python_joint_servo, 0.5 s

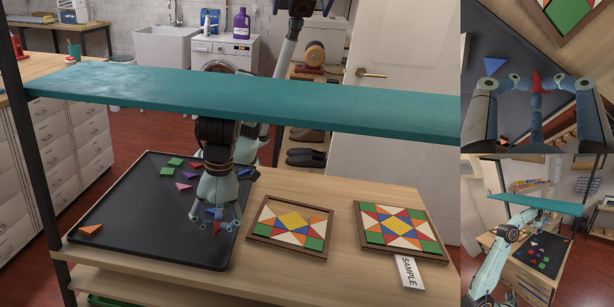R joints 61 40 44 12 89 -9, 348 -532 36, 0 0 -100, 62 -78 0, 18, tips 0 -18 132, 15 8 133, -15 8 133. Torso joints 50. Base. Camera 776 -973 547, -59 66 -47, 73 69 4
arm.servo_j([1.065, 0.697, 0.765, 0.215, 1.561, -0.153])
arm.gripper.move(0.018)
arm.move_thumb(0.000, -0.018, 0.132)
arm.move_index(0.015, 0.008, 0.133)
arm.move_middle(-0.015, 0.008, 0.133)
torso.move(0.050)
base.move(0.000, 0.000, 0.000)

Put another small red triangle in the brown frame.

arm.servo_j([0.974, 0.498, 1.102, 0.198, 1.411, 0.783])
arm.gripper.move(0.004)
arm.move_thumb(0.000, -0.013, 0.129)
arm.move_index(0.006, 0.004, 0.127)
arm.move_middle(-0.006, 0.004, 0.128)
